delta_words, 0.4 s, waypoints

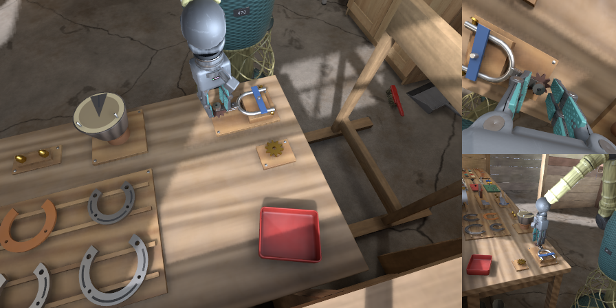R -64 529 435, 1 100 0, -90 0 -43, 40. Base. Camera 1452, -4 88 47, 100 4 0

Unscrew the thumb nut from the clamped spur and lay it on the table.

R right 0 close 40 B500500500
